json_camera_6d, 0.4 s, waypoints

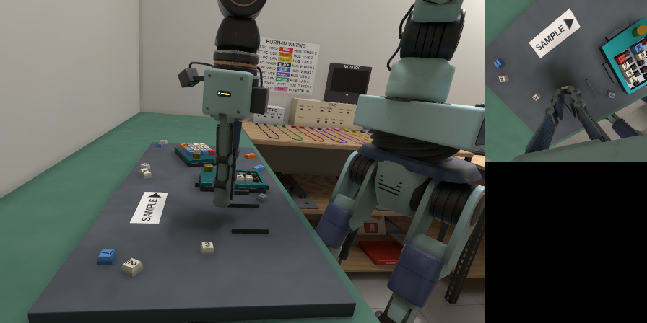R -29 45 448, -10 95 28, 21 -26 94, 13. Camera 253, 10 -95 -29
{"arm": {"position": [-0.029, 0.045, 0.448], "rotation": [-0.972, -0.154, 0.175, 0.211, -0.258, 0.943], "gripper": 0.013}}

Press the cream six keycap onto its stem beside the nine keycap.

{"arm": {"position": [-0.010, 0.001, 0.569], "rotation": [-0.995, -0.083, -0.058, -0.032, -0.289, 0.957], "gripper": 0.000}}
